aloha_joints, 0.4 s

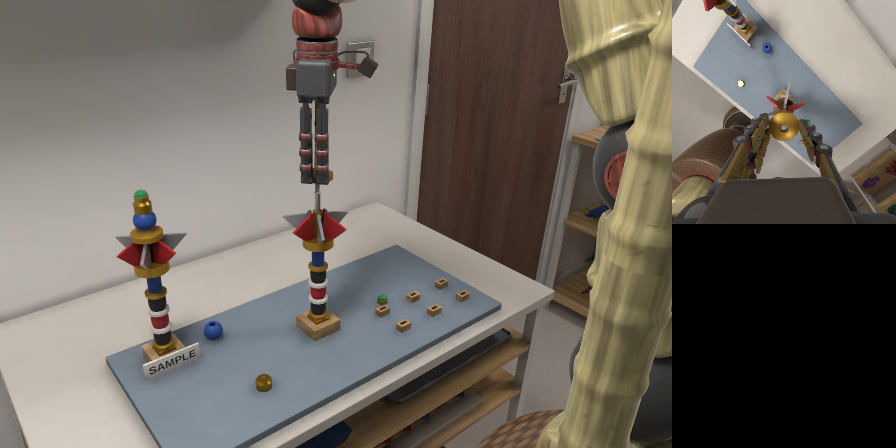R joints -3 8 14 84 0 74 -46, 595 33 1129, 0 0 -100, 75 -66 0, 48. Torso joints 139. Base. Camera -172 520 1471, 74 -51 -44, -56 -83 1
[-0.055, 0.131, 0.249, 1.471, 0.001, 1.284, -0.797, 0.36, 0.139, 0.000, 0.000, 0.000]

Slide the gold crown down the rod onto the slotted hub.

[-0.056, 0.137, 0.252, 1.470, 0.001, 1.276, -0.797, 0.32, 0.139, 0.000, 0.000, 0.000]
